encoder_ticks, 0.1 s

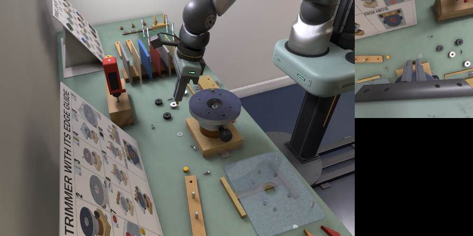R joints -30 38 -14 83 1 47 30, 647 207 178, 26 -4 -96, -17 -99 0, 7. Torso joints 526. Base. Camera 837 805 641, -22 -72 -66, -94 33 -5
1701,2475,1893,2988,2057,2586,2390,7,526,0,0,2048

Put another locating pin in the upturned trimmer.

1635,2430,1882,3050,2039,2580,2450,0,526,0,0,2048
